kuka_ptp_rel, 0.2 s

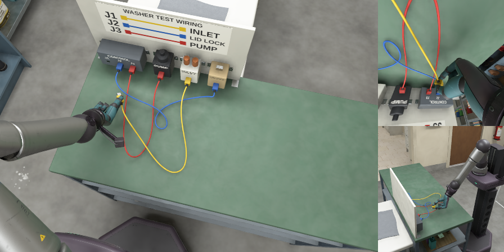R joints -45 48 -28 114 163 15 71, 579 123 85, 94 -18 -28, -21 34 -92, 3, tips 15 34 124, 16 58 125, 7 45 63, -10 43 56, -22 41 51. Torso joints 807. Base. Camera 217 -203 987, 34 8 -94, 23 -97 0

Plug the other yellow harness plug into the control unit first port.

PTP_REL {A1 -9.29, A2 8.64, A3 -7.91, A4 -8.25, A5 0.00, A6 -10.20, A7 13.24}
GRIP(0.0)
